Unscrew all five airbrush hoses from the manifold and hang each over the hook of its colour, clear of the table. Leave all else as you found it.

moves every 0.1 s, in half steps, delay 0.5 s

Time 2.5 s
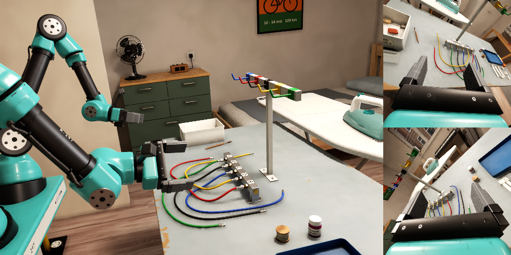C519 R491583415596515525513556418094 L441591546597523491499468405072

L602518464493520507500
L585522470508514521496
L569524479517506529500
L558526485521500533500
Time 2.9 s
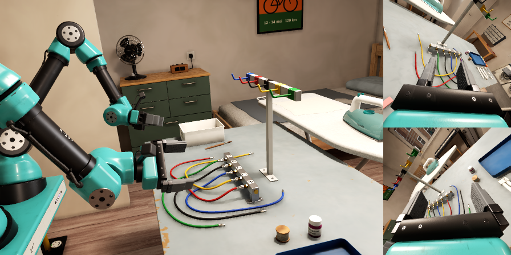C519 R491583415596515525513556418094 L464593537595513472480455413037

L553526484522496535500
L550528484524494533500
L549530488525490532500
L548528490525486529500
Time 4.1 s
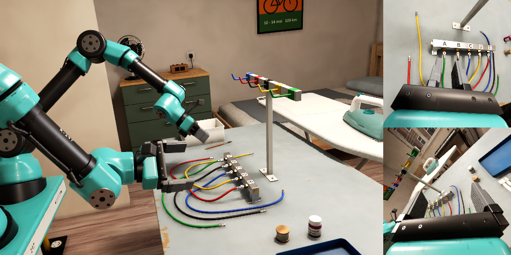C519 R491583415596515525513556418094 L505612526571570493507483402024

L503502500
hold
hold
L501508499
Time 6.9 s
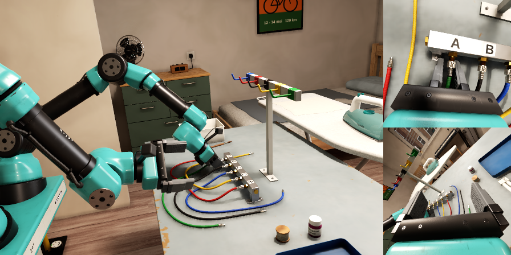C519 R491583415596515525513556418094 L515639523563577513521500402019

L507496496
hold
hold
R500500500 L500500500500500500490
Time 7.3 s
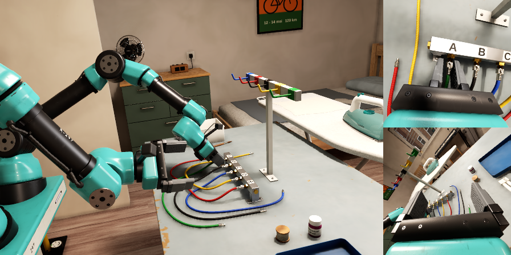C519 R491583415596515525513556418094 L515634523563577513521500402019

hold
hold
L500500500
hold
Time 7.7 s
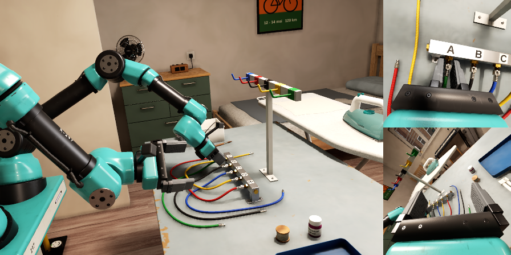C519 R491583415596515525513556418094 L516634523563577513521500402018

L494500497500500500496
L490500496
L493500499
hold
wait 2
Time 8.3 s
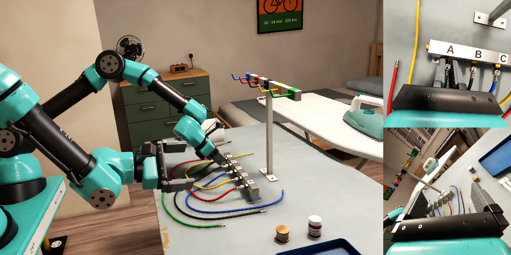C519 R491583415596515525513556418094 L516634523563577513521500402012

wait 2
L497506500
L496514499
L496524499
L499526499
L499522499
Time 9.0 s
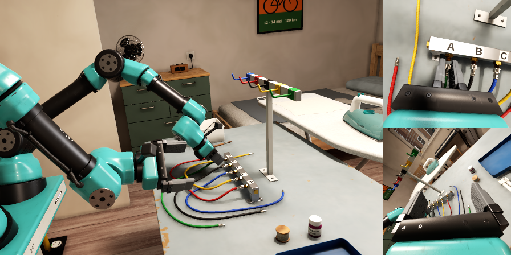C519 R491583415596515525513556418094 L515634522563577513521500402012

L500516500500500500510
L500508500500500500509
hold
hold
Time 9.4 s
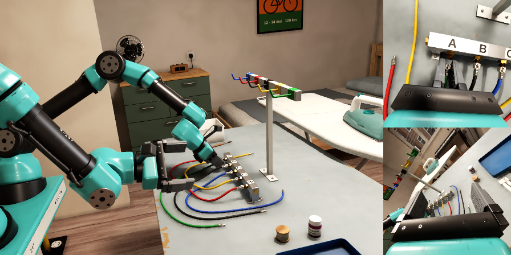C519 R491583415596515525513556418094 L514638522563577513521500402012

L500498500
L500482500
L501462499
L504442490
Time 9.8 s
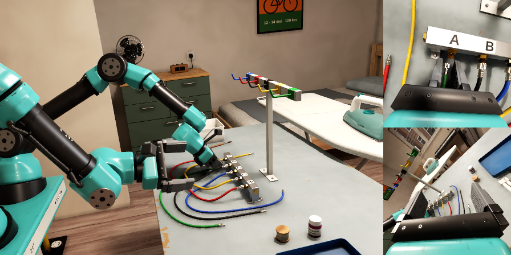C519 R491583415596515525513556418094 L514640522563577513521500402021

L508436477
L514458450
L519492430
L515518446
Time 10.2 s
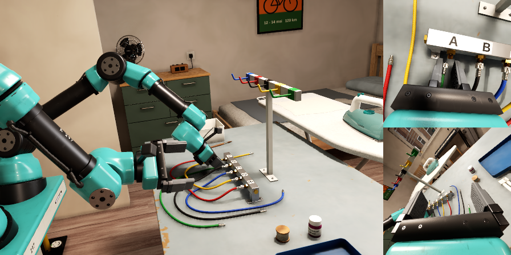C519 R491583415596515525513556418094 L514636522563577513521500402021

L510530474500500500497
R500500500 L505526489
L503516491
L501516496
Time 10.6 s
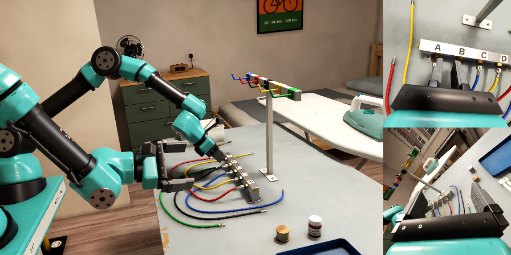C519 R491583415596515525513556418094 L517628512563577513521500402021

L500524497
L500526497
L500528497500500500500
L501522496
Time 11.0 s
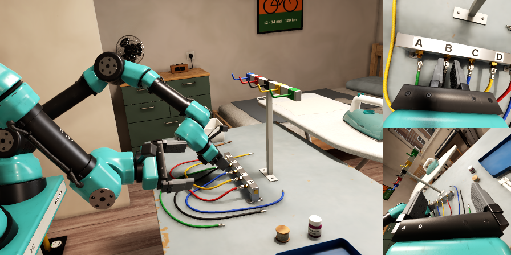C519 R491583415596515525513556418094 L518633508563577513521500402019

L500518497
L497510506
L496504516
L498492514
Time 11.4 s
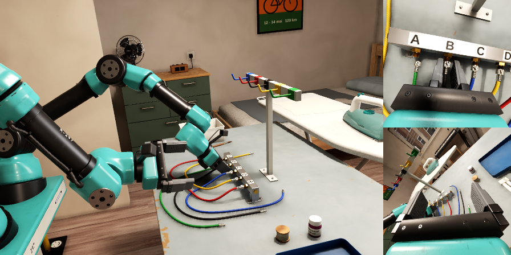C519 R491583415596515525513556418094 L518638508563577514522500402019

L499482504
R500500500 L500476503
L502476504
L503476506
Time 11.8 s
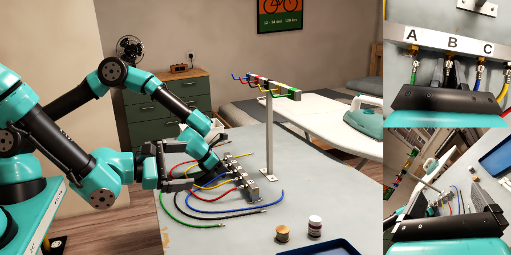C519 R491583415596515525513556418094 L518640510563577514521500402018

L504480504
L506490500
L507498496
L504502496
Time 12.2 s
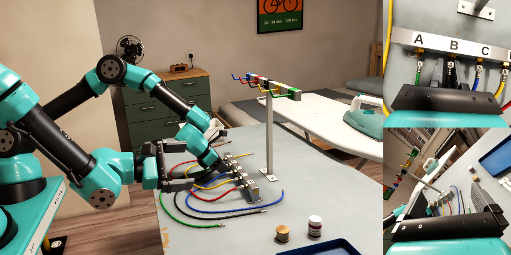C519 R491583415596515525513556418094 L518636510563577513521500402019

R500500500
hold
L500500500500500500489
hold
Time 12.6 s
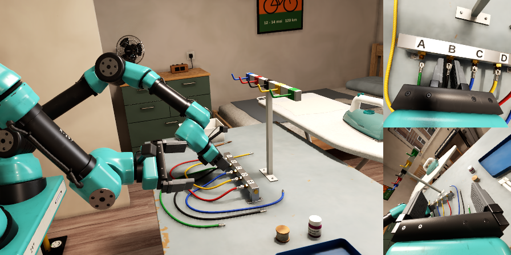C519 R491583415596515525513556418094 L519634510563577514521500402018

L500500500
hold
hold
L496500499
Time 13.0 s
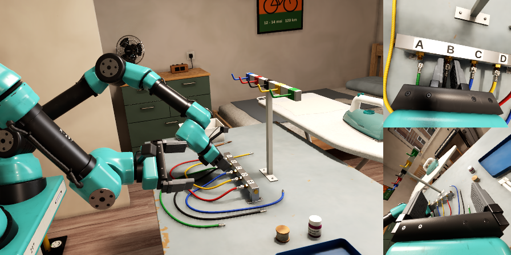C519 R491583415596515525513556418094 L519634509563577514521500402015

L489500498500500500504
hold
hold
hold
hold
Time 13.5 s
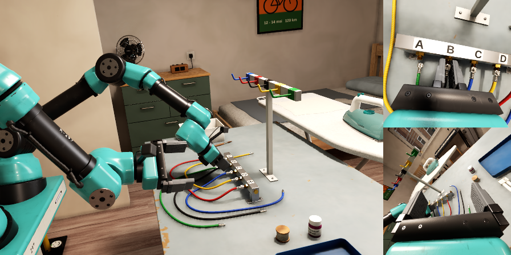C519 R491583415596515525513556418094 L519634509563577514521500402012

hold
L497506500
L496514499
L497524500
L499526499
L500522500
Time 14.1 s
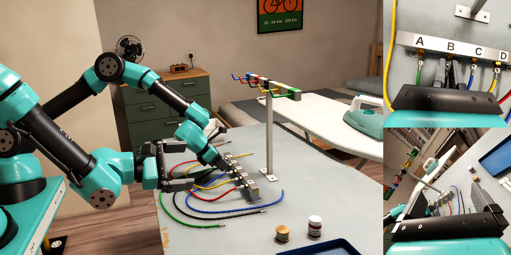C519 R491583415596515525513556418094 L518634509563577514521500402012

L500514500500500500510
L500508500500500500509
hold
hold
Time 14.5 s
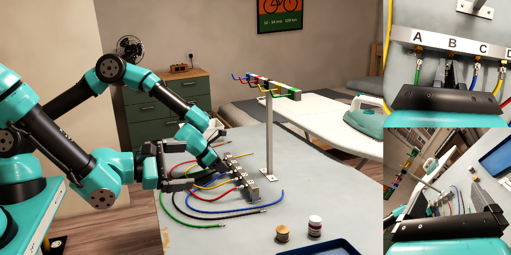C519 R491583415596515525513556418094 L517638509563577514521500402012

L500498500
L500482500
L501462499
L504442490
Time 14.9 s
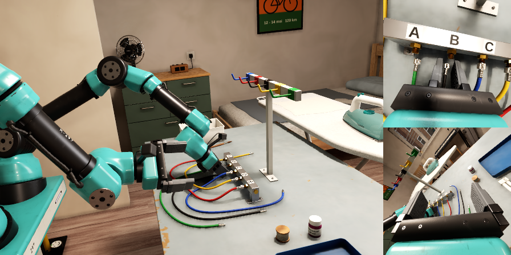C519 R491583415596515525513556418094 L517640509563577514521500402021

L508434477
L514460450
L519490430
L515520446
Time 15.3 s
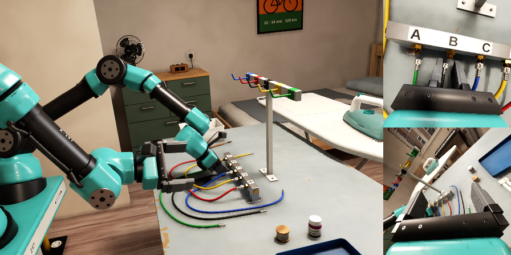C519 R491583415596515525513556418094 L517636509563577514521500402021

L509530473500500500497
L505526489
L503516491
L501516496
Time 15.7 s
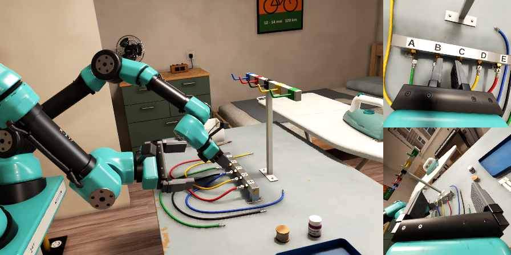C519 R491583415596515525513556418094 L520628499562577514521500402021

L500522497
L500526497
R500500500 L500528497
L500524497
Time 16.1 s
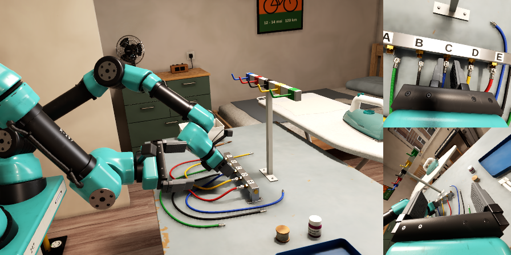C519 R491583415596515525513556418094 L521633495562577514521500402019

L500518497
L499510507
L496502516
L496494513
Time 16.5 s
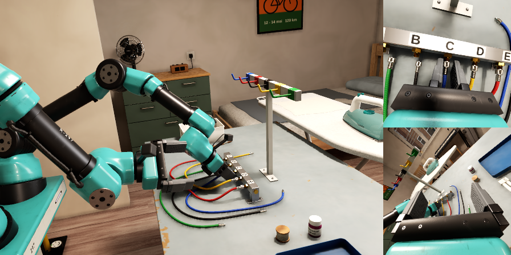C519 R491583415596515525513556418094 L521638495562577514522500402020

R500500500 L499484504
L500476503
L502474504
L503476506
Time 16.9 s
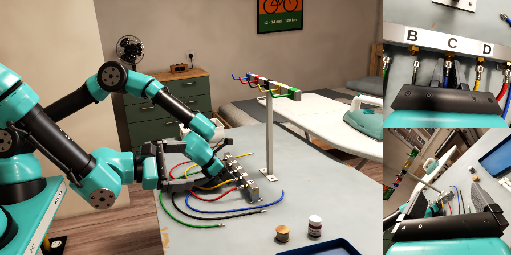C519 R491583415596515525513556418094 L521640496562577514521500402018

L504480504
L506490500
L507498496
hold
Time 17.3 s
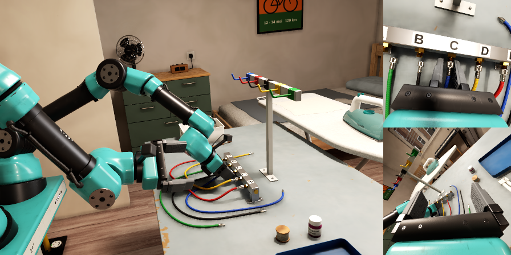C519 R491583415596515525513556418094 L521636496562577513521500402019

R500500500
hold
L500500500500500500489
hold
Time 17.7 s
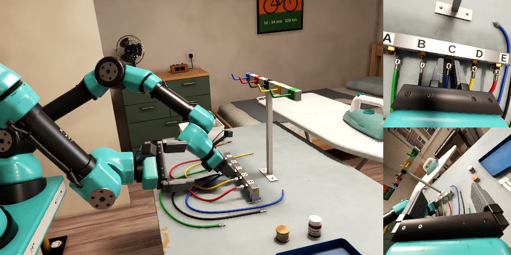C519 R491583415596515525513556418094 L522634496562577514521500402018

L500500500
hold
hold
L494500497500500500504
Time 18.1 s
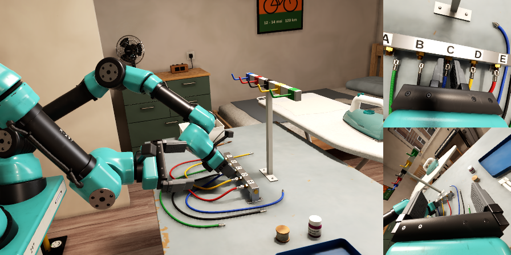C519 R491583415596515525513556418094 L522634496562577514521500402013

L489500498
hold
hold
hold
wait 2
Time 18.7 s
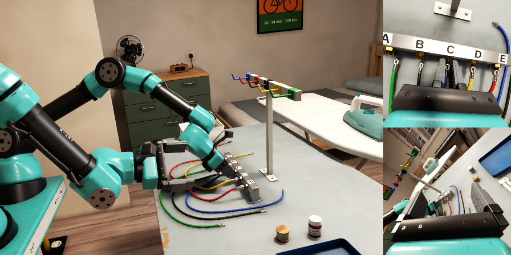C519 R491583415596515525513556418094 L521634496562577514521500402012

L499508499
L496516499
L496524499
L497526500
L500524500
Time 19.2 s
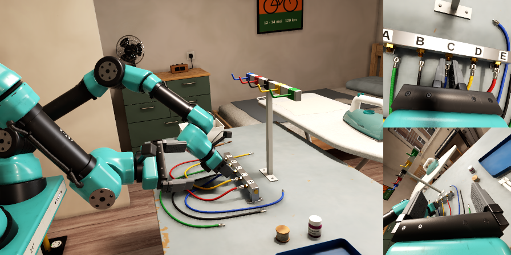C519 R491583415596515525513556418094 L521634496562577514521500402012

L500516500500500500510
L500508500500500500509
hold
hold
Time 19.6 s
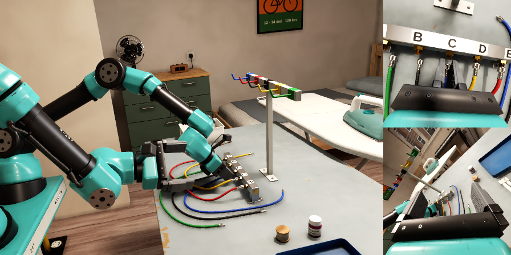C519 R491583415596515525513556418094 L520638495562577514521500402012

L500496500
L500482500
L501462499
L504442490
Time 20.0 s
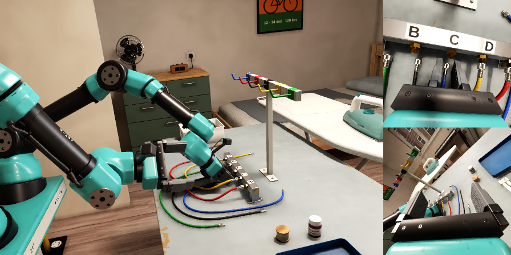C519 R491583415596515525513556418094 L520640495562577514521500402021

L508434477
L514458450
L519492430
L517522444
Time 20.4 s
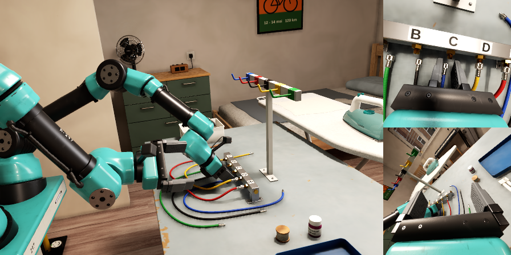C519 R491583415596515525513556418094 L520636495562577514521500402021

L510530471500500497497
R500500500 L504526487
L501516490500500500500
L501516496
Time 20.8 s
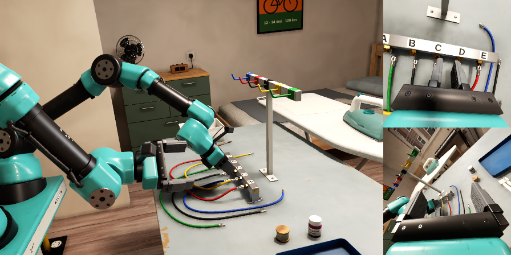C519 R491583415596515525513556418094 L523628485562577514521500402021

L500524497
L500530497
R500500500 L500526497
L500524497
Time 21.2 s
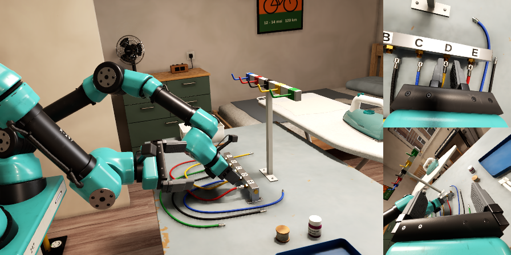C519 R491583415596515525513556418094 L524632481563576514522500402019

L500520497
L499512507
L498504514
L498492514
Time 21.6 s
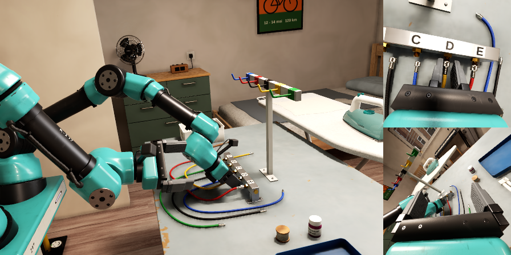C519 R491583415596515525513556418094 L524638481563577514522500402020

L499484504
R500500500 L500476503
L500474503
L502476504
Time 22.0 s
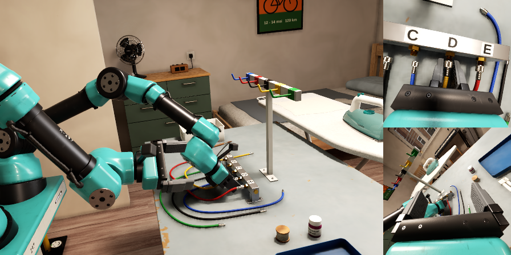C519 R491583415596515525513556418094 L524640483563577514522500402018

L504482504
L507490498
L507498496
L504502496
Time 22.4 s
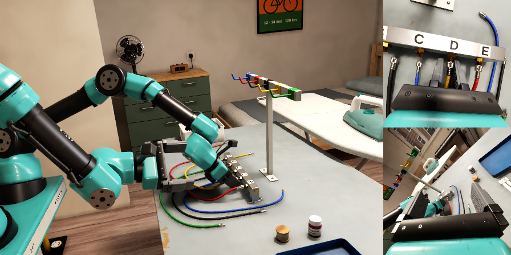C519 R491583415596515525513556418094 L524636483563577513521500402019

hold
R500500500
L500500500500500500489
hold
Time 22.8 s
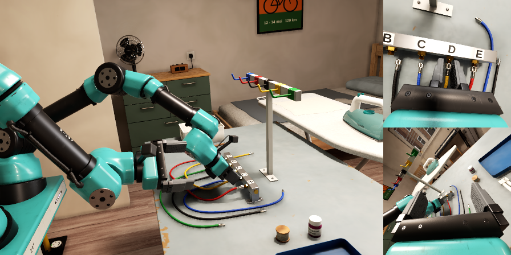C519 R491583415596515525513556418094 L525634483563577514521500402018

L500500500
hold
L499500499
L493500499500500500504
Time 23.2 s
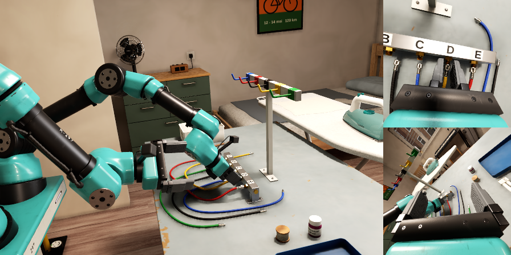C519 R491583415596515525513556418094 L525634483563577514521500402013

L490500499
L493500499
hold
hold
hold
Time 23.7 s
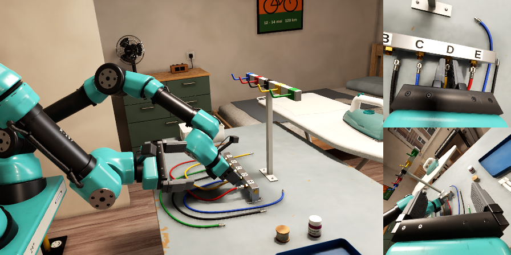C519 R491583415596515525513556418094 L524634482563577514521500402012

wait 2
L499508499
L496516499
L496524499
L497526500
L500524500
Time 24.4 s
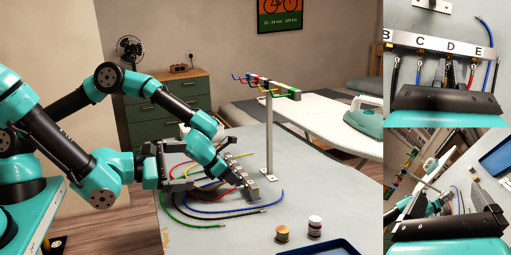C519 R491583415596515525513556418094 L523634482563577514521500402012

L500516500500500500510
L500506500500500500509
hold
L500500500
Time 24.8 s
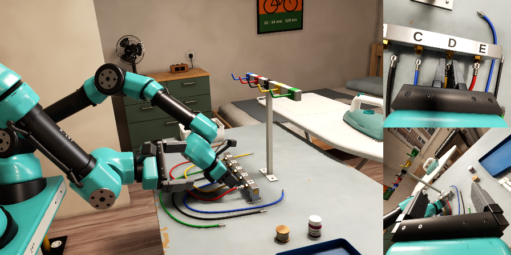C519 R491583415596515525513556418094 L523638482563577514521500402012

L500498500
L500482500
L501462499
L504442490
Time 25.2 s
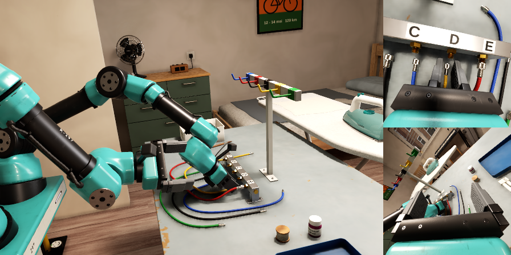C519 R491583415596515525513556418094 L523640482563577514521500402021

L508436477
L514458450
L520492431
L517520444
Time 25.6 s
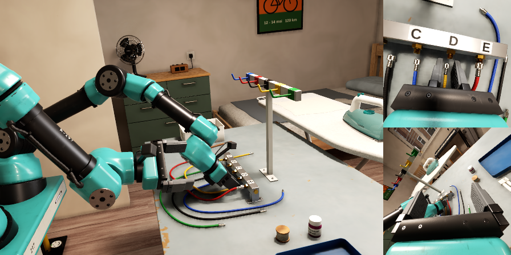C519 R491583415596515525513556418094 L523636482563577514521500402021

L509530470500500500497
L504526487
L501518493
L501518496
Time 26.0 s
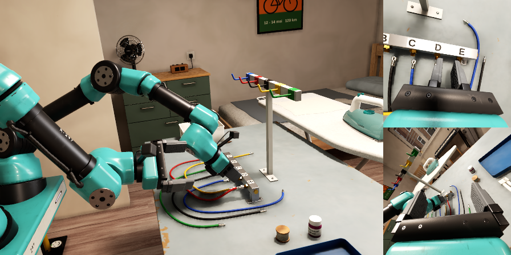C519 R491583415596515525513556418094 L526628472563577514521500402021

L501524499
L501530499
L501526496
R500500500 L501524496
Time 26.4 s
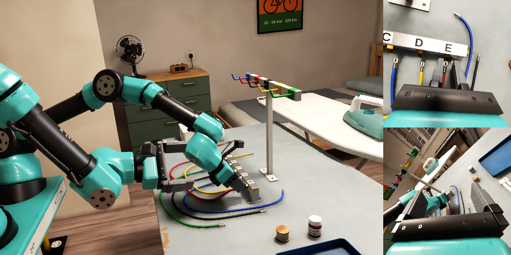C519 R491583415596515525513556418094 L527632468563577514522500402019

L501520499
L499512507
L496502516
L496492513
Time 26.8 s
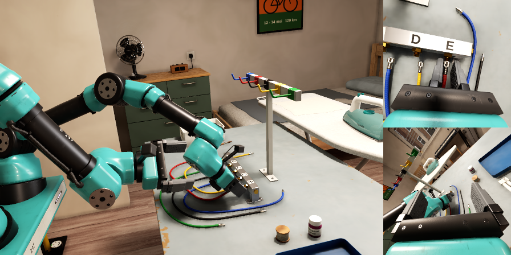C519 R491583415596515525513556418094 L527638468562577514522500402020

R500500500 L499484504
L500478503
L500474503
L502476504
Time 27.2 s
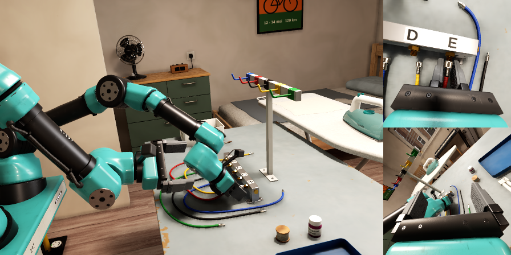C519 R491583415596515525513556418094 L527640469563577514522500402018

L504482504
L506492500
L507498496
L504502496
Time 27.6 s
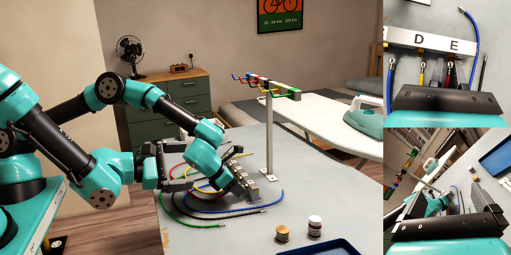C519 R491583415596515525513556418094 L527636470563577514521500402019

hold
R500500500
L500500500500500500489
hold
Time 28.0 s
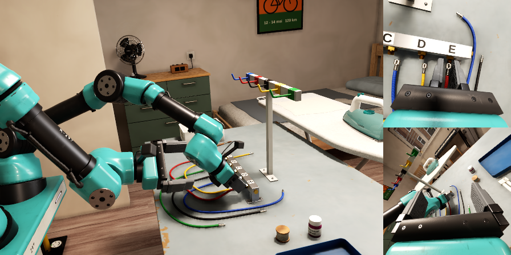C519 R491583415596515525513556418094 L528633469563577514521500402018

L500500500
hold
hold
L496500499
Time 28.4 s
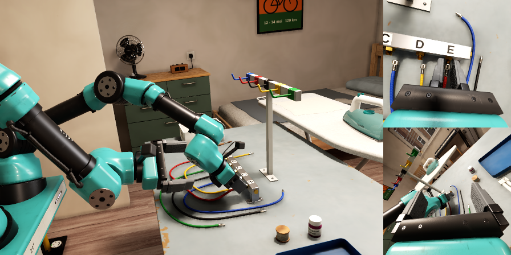C519 R491583415596515525513556418094 L528634469563577514521500402015

L490500499500500500504
L491498497
hold
hold
hold
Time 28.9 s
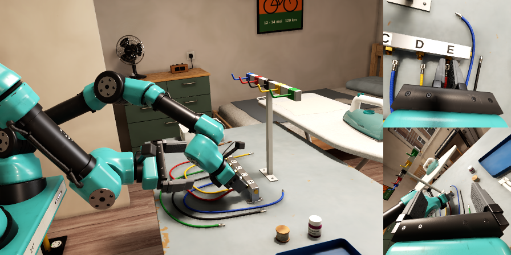C519 R491583415596515525513556418094 L528634469563577514521500402012

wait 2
L497508500
L496516499
L497524500
L497526500
L500522500
